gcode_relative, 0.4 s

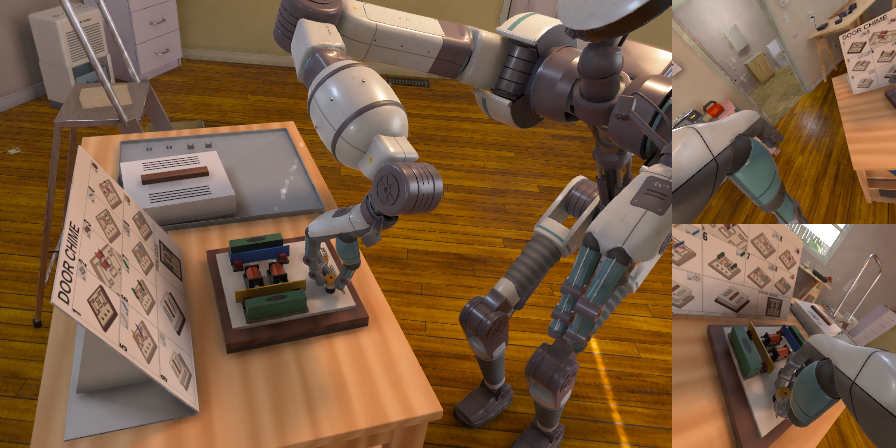R 667 -128 67, -1 0 -100, 29 -96 0, 13, tips 21 40 153, 34 73 154, 9 75 154. L 617 291 294, 0 0 -100, -100 -9 0, 119, tips 22 14 152, 30 -130 154, 6 -130 154. Base. Camera 1180 470 732, -54 -62 -57, -78 63 5

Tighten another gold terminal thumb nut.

T1 G91 G1 X0.2 Y0.4 Z0.0 A-0.3 B-0.1 C-0.1 S11.7
T1 M100 (thumb) -1.6 -14.0 4.3
T1 M100 (index) 1.1 6.8 1.3
T1 M100 (middle) 0.0 8.2 2.5
